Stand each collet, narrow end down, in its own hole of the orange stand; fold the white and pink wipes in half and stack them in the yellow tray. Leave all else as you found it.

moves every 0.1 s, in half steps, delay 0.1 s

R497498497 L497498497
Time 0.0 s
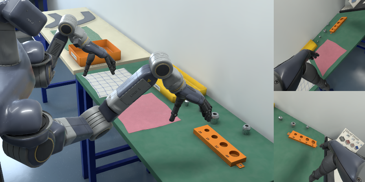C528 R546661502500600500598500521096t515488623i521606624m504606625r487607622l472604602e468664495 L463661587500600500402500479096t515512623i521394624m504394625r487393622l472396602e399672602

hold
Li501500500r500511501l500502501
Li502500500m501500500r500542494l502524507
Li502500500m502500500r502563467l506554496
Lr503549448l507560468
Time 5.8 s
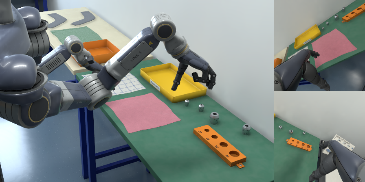C528 R547631502500600500598500521096t515488623i523606624m506606625r490540566l479539560e468634495 L466687590500599489415495447096t515512623i523394624m506394625r490460567l479461560e381674559

L550526465510500484500e527532429
L559510465512502481500e537530433
L563498466514502480500e546526436
L560492467510502484500e551522441
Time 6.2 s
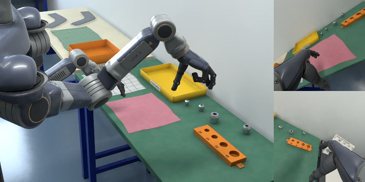C528 R547631502500600500598500521096t515488623i523606624m506606625r490540566l479539560e468634495 L480690584513599498415511448096t515512623i523394624m506394625r490460567l479461560e389681543

L552498464500504492500e557516450
L539508463493508499500e557512458
L529510464489510503500e556510468
L526504470487512504500
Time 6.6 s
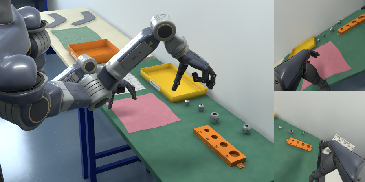C528 R547631502500600500598500521096t515488623i523606624m506606625r490540566l479539560e468634495 L490691576516599494413511452096t515512623i523394624m506394625r490460567l479461560e401684534

L528498477489512503500
L529490484493512502500e557502496
L530484492499514501500e555500506
L527478504501514501500e554498516
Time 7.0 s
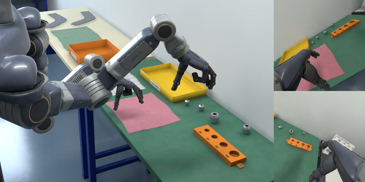C528 R547631502500600500598500521096t515488623i523606624m506606625r490540566l479539560e468634495 L496690573513598487408507461096t515512623i523394624m506394625r490460567l479461560e414684533

L523476508503512503500e550496520
L517476514506510503500e543496525
L514476517506510503500e537494528
L509478520507510504500e533494529
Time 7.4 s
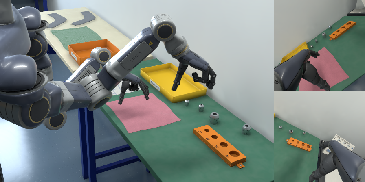C528 R547631502500600500598500521096t515488623i523606624m506606625r490540566l479539560e468634495 L501685576509599489405505469096t515512623i523394624m506394625r490460567l479461560e423683539

L505480521509510506500e527494532
L502482521509508506500e523494531
L499482521507506504500e517492528
L497486520507506504500e513492527
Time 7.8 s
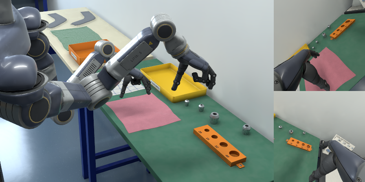C528 R547631502500600500598500521096t515488623i523606624m506606625r490540566l479539560e468634495 L502681582505600495403503475096t515512623i523394624m506394625r490460567l479461560e428682545

L496490518506506506500e512494525
L495490514506504506500e510494521
L496492510506502503500e506496517
L496494507503502503500e503498511
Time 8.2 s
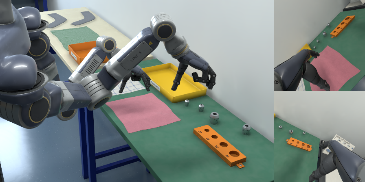C528 R547631502500600500598500521096t515488623i523606624m506606625r490540566l479539560e468634495 L501679586501600499402501479096t515512623i523394624m506394625r490460567l479461560e430681550

L496496504e503496508
hold
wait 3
L499496496
L497496494
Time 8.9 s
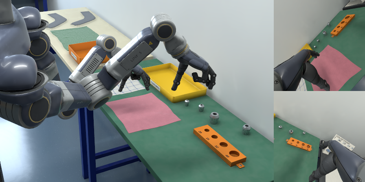C528 R547631502500600500598500521096t515488623i523606624m506606625r490540566l479539560e468634495 L500679587500600499402500479096t515512623i523394624m506394625r490460567l479461560e430680551

hold
hold
hold
R501498496
R510500487500502497500e511512489
